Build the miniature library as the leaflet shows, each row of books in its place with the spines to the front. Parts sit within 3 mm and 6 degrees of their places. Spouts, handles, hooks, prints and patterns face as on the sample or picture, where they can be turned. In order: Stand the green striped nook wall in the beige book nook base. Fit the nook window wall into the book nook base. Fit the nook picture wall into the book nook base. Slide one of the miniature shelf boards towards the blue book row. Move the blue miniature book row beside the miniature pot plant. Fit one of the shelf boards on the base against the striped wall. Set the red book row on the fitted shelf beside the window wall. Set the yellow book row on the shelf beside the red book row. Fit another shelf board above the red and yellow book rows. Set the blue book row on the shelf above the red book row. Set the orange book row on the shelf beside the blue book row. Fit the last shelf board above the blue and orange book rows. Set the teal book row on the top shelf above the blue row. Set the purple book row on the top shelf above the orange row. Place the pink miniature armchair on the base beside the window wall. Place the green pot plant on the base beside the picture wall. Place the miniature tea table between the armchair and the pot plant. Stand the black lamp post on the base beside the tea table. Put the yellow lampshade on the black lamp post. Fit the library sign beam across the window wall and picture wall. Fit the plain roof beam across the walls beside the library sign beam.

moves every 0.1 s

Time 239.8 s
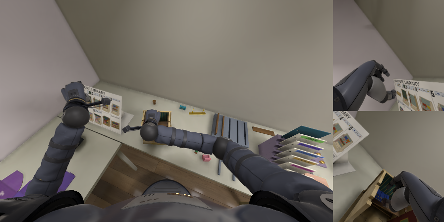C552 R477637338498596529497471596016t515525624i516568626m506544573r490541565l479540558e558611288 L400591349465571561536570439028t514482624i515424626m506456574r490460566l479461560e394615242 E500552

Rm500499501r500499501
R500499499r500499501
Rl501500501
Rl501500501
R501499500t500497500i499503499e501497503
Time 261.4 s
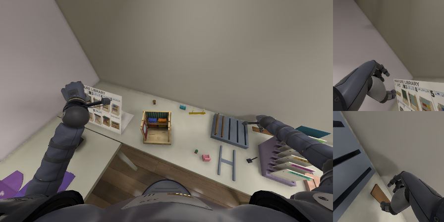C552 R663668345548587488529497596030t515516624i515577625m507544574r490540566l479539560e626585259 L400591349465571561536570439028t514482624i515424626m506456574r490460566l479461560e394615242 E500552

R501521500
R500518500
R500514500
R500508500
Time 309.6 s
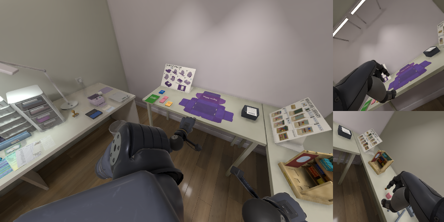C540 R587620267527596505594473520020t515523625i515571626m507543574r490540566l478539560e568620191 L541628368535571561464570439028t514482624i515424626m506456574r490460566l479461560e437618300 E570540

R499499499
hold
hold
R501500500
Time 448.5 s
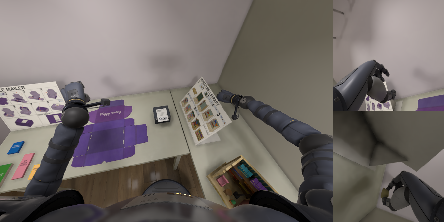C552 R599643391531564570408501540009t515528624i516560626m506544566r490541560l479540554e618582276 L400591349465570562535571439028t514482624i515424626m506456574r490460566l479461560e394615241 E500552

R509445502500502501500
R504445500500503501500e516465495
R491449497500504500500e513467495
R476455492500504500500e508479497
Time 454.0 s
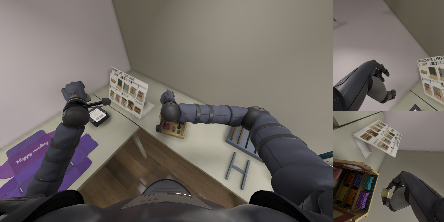C552 R510612352555564554431498572009t517528624i516561626m506544566r490541559l478540553e580583305 L401591350465570562535571439028t514482624i515424626m506456574r490460566l479461560e394615242 E500552

R499500501 B485501468
R498500501 B490501478
L499501501 B495501488
R498500501 L498500500
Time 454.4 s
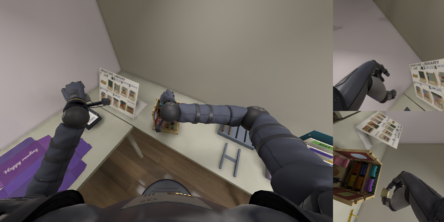C552 R509611352555564554431498572009t517528624i516561626m506544566r490541559l478540553e580583305 L400591349465570562535571439028t514482624i515424626m506456574r490460566l479461560e394615242 E500552

hold
hold
Rt500506499
hold
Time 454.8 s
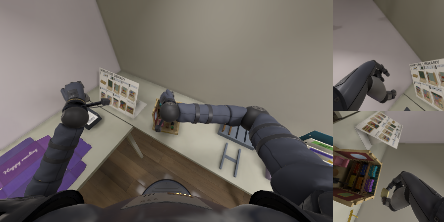C552 R509612352555564554431498572009t517528624i516561626m506544566r490541559l478540553e580583305 L400591349465571562535571439028t514482624i515424626m506456574r490460566l479461560e394615241 E500552

hold
hold
R499501500 B500500500
R497508498
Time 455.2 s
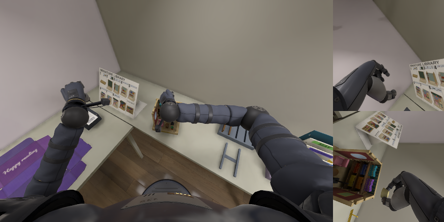C552 R509612352555564554431498572009t517528624i516561626m506544566r490541559l478540553e580583305 L400591349465571562535571439028t514482624i515424626m506456574r490460566l479461560e394615241 E500552

R494518496
R493531494499500499500
R493541494
R499547498499500499500e497517491
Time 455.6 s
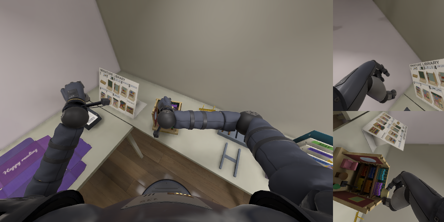C552 R507621351555564553431500572009t517528624i516561626m506544566r490541559l478540553e577589303 L400591349465571562535571439028t514482624i515424626m506456574r490460566l479461560e394615241 E500552

R505547502t499507498e501514491
R509539505
R508531505499500500500
R505519504
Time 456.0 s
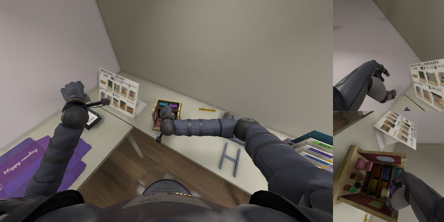C552 R509641352556564552431501572009t515528624i516561626m506544566r490541559l478540553e577595299 L400591349465571562535571439028t514482624i515424626m506456574r490460566l479461560e394615241 E500552

R502510503
R501504502
hold
hold
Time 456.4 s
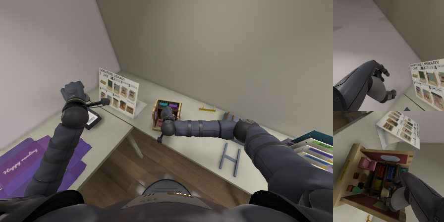C552 R510644353556564552431501572009t515528624i516561626m506544566r490541559l478540553e578596298 L400591349465571562535571439028t514482624i515424626m506456574r490460566l479461560e394615241 E500552

R500500499
hold
hold
R500503500501500500500
R501507500502499501500
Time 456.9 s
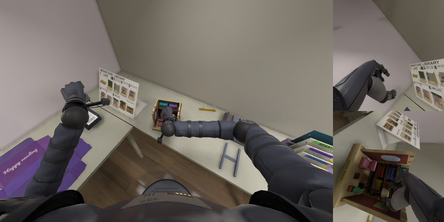C552 R510645353556564553431501572009t515528624i516561626m506544566r490541559l478540553e578596298 L400591349465571562535571439028t514482624i515424626m506456574r490460566l479461560e394615241 E500552

R501509500503499502500
R501508500
R500507500501500501500
R500506500
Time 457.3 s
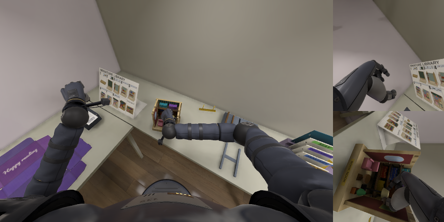C552 R510648353554564555430497572009t515528624i516561626m506544566r490541559l478540553e578598297 L400591349465571562535571439028t514482624i515424626m506456574r490460566l479461560e394615241 E500552

R500506500
R500505500
R500505500
R500505500
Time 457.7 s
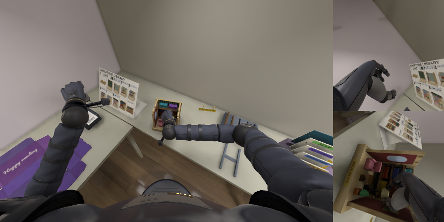C552 R510650353554564555431497572009t515528624i516561626m506544566r490541559l478540553e578599296 L400591349465571562535571439028t514482624i515424626m506456574r490460566l479461560e394615241 E500552

hold
hold
hold
Rt500503499i500497499
Rt500501500i500499500
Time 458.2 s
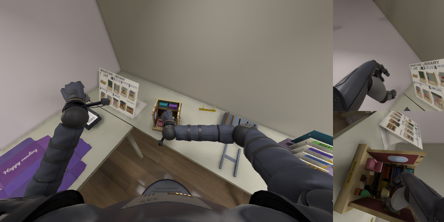C552 R510651353554564555430497572010t515528624i515561626m506544566r490541559l478540553e577599296 L400591349465571562535571439028t514482624i515424626m506456574r490460566l479461560e394615241 E500552

Rt500499500i500501500
Rt500497500i500503500
Rt500496500i500504500
Rt500496500i500507500m500500502r500500502l500500502
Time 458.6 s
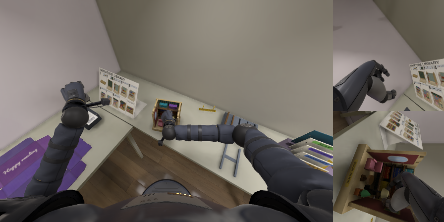C552 R510651353554564555430497572015t515525624i516565626m506544566r490541559l478540553e578599296 L400591349465571562535571439028t514482624i515424626m506456574r490460566l479461560e394615241 E500552

Rt500499500m500501503r500500503l501498503
Rt500501500i499503499m500501504r500500503
R500497499m500501503r500500503l501499503
R500490499l500500502e502494504
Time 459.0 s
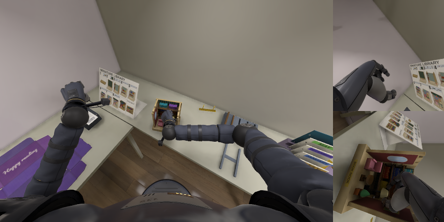C552 R510650352554564555430497572017t515525624i515569625m507545571r490541563l479538557e578599296 L400591349465571562535571439028t514482624i515424626m506456574r490460566l479461560e394615241 E500552

R500485497m500500502r500500502e503492505
R499483494r500500502l500500501
R499487493l500500501
R499491495m500500501r500499501l500500501
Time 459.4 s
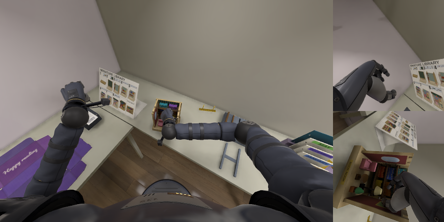C552 R509644350554564555430497572017t515525624i515569625m507545572r490541565l479538559e579597297 L400591349465571562535571439028t514482624i515424626m506456574r490460566l479461560e394615241 E500552

R499495497
Rm500499501
hold
Rm500499501
hold
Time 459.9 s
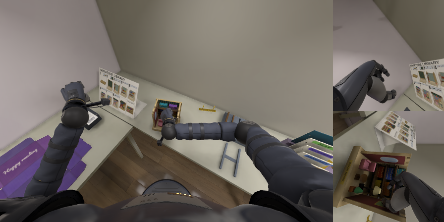C552 R509643350554564555430497572017t515525624i515569625m507543573r490540566l479538559e579596297 L400591349465571562535571439028t514482624i515424626m506456574r490460566l479461560e394615241 E500552

R499500495
R495501488
R494501481
R495500477
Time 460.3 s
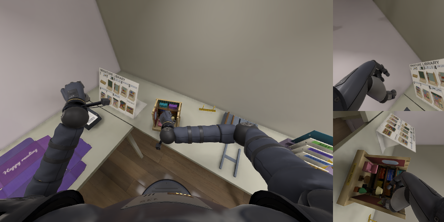C552 R507643344554564555430497572016t515525624i515569625m507543574r490540566l479538559e578598296 L400591349465571562535571439028t514482624i515424626m506456574r490460566l479461560e394615241 E500552

R497500479
R499499486
R500499493
hold
